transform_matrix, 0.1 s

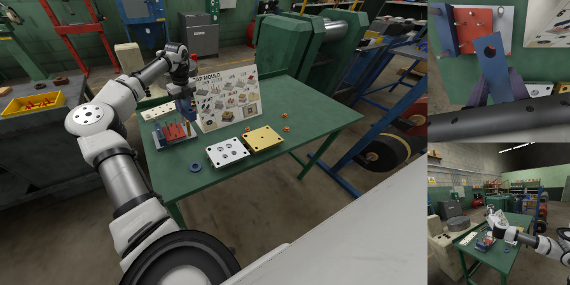R 833 -173 205, 0 0 -100, 24 -97 0, 34. Base. Head -26 47. Camera 244 -35 606, 62 -30 -73, -43 -90 0
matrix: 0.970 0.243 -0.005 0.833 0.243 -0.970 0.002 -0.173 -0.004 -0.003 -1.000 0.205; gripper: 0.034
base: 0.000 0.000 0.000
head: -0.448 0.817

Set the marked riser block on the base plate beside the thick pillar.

matrix: 0.996 0.088 0.009 0.867 0.088 -0.996 0.005 -0.175 0.009 -0.004 -1.000 0.201; gripper: 0.000
